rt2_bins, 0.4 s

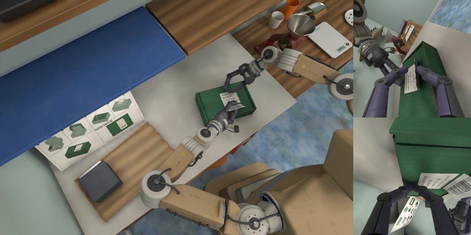R 546 84 934, 4 65 -76, -100 5 -1, 0, tips 0 -6 144, 0 4 145. L 438 94 950, 43 -84 -33, -56 4 -83, 17, tips 0 17 146, 0 -16 146. Base. Camera 126 478 1874, 36 -13 -93, -34 -94 0

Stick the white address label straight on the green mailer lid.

0 120 114 143 128 128 124 255 128 119 135 128 141 139 128 128 126 129 139 128 245 128 123 128 128 133 128 128 128 128
